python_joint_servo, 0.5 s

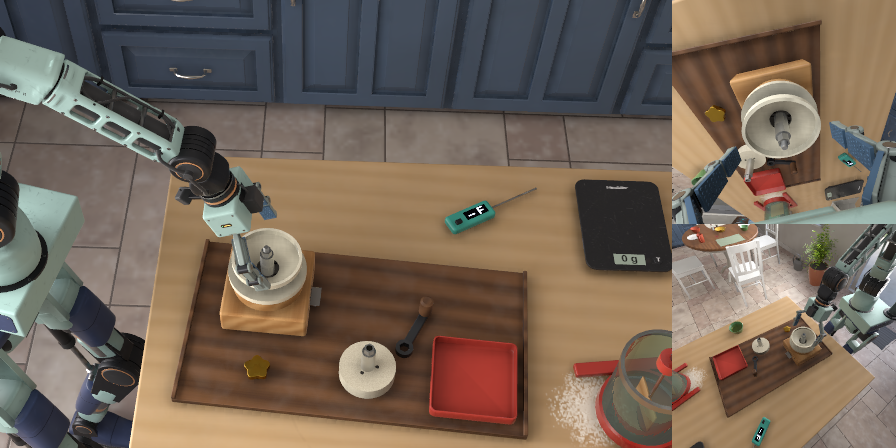R joints -21 5 -9 123 3 30 -3, 489 103 1077, 37 9 -92, -22 98 1, 138. Torso joints 394. Camera 828 -855 2551, -13 57 -81, 97 25 2
arm.servo_j([-0.361, 0.092, -0.154, 2.142, 0.057, 0.517, -0.050])
arm.gripper.move(0.138)
torso.move(0.394)

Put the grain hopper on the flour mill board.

arm.servo_j([-0.355, 0.139, -0.148, 2.167, 0.072, 0.457, -0.064])
